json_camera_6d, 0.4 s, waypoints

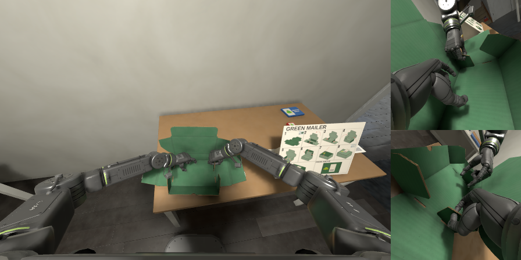R 103 190 729, 0 62 79, -100 0 0, 0, tips 16 29 89, 16 41 90, 6 38 52, -9 36 47, -18 35 43. L -28 195 700, 35 64 68, -80 58 -14, 35, tips 13 -8 104, 12 -74 105, 5 -36 61, -9 -34 52, -18 -33 47. Base. Head 0 47. Camera 710, 0 -68 -73
{"right": {"position": [0.103, 0.190, 0.729], "rotation": [0.004, 0.787, -0.617, -1.000, 0.002, -0.004], "gripper": 0.000, "thumb": [0.016, 0.029, 0.089], "index": [0.016, 0.041, 0.090], "middle": [0.006, 0.038, 0.052], "ring": [-0.009, 0.036, 0.047], "little": [-0.018, 0.035, 0.043]}, "left": {"position": [-0.028, 0.195, 0.700], "rotation": [0.483, 0.500, -0.718, -0.804, 0.579, -0.137], "gripper": 0.035, "thumb": [0.013, -0.008, 0.104], "index": [0.012, -0.074, 0.105], "middle": [0.005, -0.036, 0.061], "ring": [-0.009, -0.034, 0.052], "little": [-0.018, -0.033, 0.047]}, "base": [0.000, 0.000, 0.000], "head": [0.001, 0.820]}

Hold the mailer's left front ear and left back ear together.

{"right": {"position": [0.103, 0.195, 0.736], "rotation": [0.008, 0.786, -0.618, -1.000, 0.007, -0.005], "gripper": 0.000, "thumb": [0.018, 0.051, 0.077], "index": [0.020, 0.023, 0.076], "middle": [0.006, 0.038, 0.052], "ring": [-0.009, 0.036, 0.047], "little": [-0.018, 0.034, 0.043]}, "left": {"position": [-0.054, 0.164, 0.620], "rotation": [0.486, 0.267, -0.832, -0.622, 0.775, -0.115], "gripper": 0.049, "thumb": [0.012, 0.003, 0.104], "index": [0.012, -0.081, 0.104], "middle": [0.005, -0.037, 0.062], "ring": [-0.008, -0.034, 0.055], "little": [-0.018, -0.033, 0.049]}, "base": [0.000, 0.000, 0.000], "head": [0.002, 0.820]}
